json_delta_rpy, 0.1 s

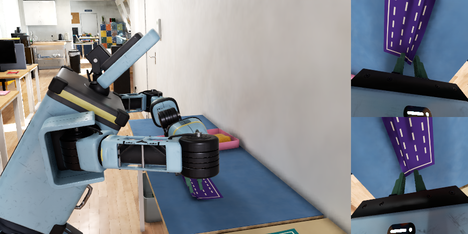R 440 -129 45, 25 -2 -97, 97 -7 25, 24. L 446 80 39, 26 -1 -97, -97 1 -26, 24. Base. Camera 129 -1171 589, 22 94 -26, 97 -23 -1

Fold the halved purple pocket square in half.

{"right": {"position": {"x": -0.9, "y": -19.5, "z": 10.2}, "rotation": {"roll": 0.2, "pitch": 2.6, "yaw": -1.7}}, "left": {"position": {"x": 1.5, "y": -5.5, "z": 4.3}, "rotation": {"roll": -0.5, "pitch": 1.7, "yaw": 5.2}}}
